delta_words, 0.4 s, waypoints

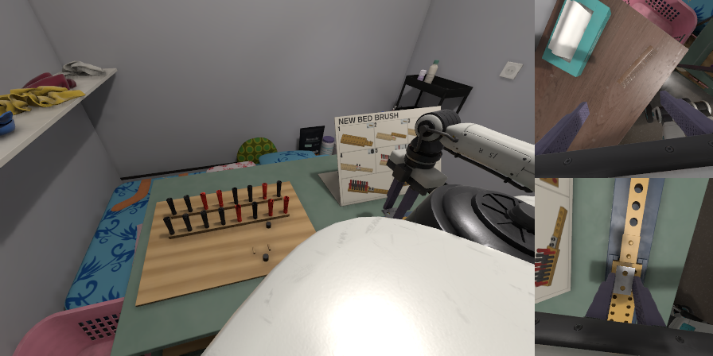R 358 461 438, -1 100 0, 23 0 -97, 31. L -566 270 -161, 0 100 0, 57 0 82, 128. Base. Head -55 38. Camera 1313, 0 62 79, 100 0 0

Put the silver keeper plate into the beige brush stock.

R right 49 down 21 away 8 ccw 1 close 31 L right 0 B500500500
